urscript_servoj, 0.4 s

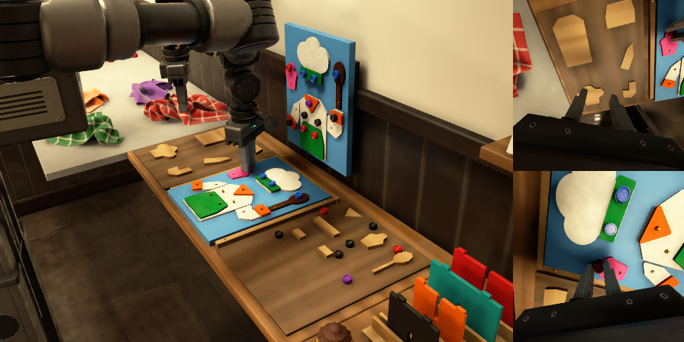R joints 84 -15 -118 70 -63 3 48, 471 74 36, 0 0 -100, -77 -64 0, 18. L joints 105 37 -125 137 -64 -10 -12, 365 263 149, 0 0 -100, -28 -96 0, 41. Torso joints 893. Base. Camera 152 -964 607, 27 83 -48, 94 -34 -6
servoj([1.4597, -0.2679, -2.0544, 1.2281, -1.1027, 0.0479, 0.8373]) # right
rq_move(213) # right
servoj([1.8245, 0.6498, -2.1774, 2.3933, -1.1133, -0.1758, -0.2175]) # left
rq_move(161) # left
set_torso([0.893])
set_base([0.000, 0.000, 0.0000])

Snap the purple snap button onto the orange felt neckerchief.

servoj([1.4802, -0.2585, -2.0369, 1.2545, -1.1171, 0.0533, 0.8499]) # right
rq_move(189) # right
set_base([0.000, 0.000, -0.0002])
